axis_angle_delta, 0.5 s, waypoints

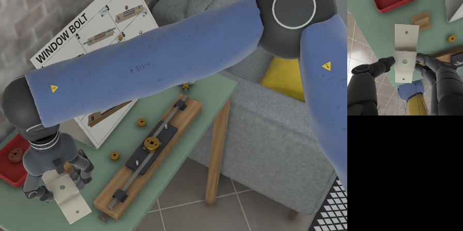R 814 -532 100, 0 -1 -100, -69 -73 0, 48, tips 0 -36 176, 15 35 178, -15 35 178. Base. Camera 466 -66 992, 12 -62 -77, -98 -19 0

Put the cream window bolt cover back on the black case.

position: -9.4 -11.0 0.4; rotation: 0.01 0.02 -1.00 38.0; gripper: 3.3; thumb: 0.0 1.8 -0.5; index: 0.0 -1.4 -0.3; middle: 0.0 -1.4 -0.3
base: 0.0 0.0 0.1
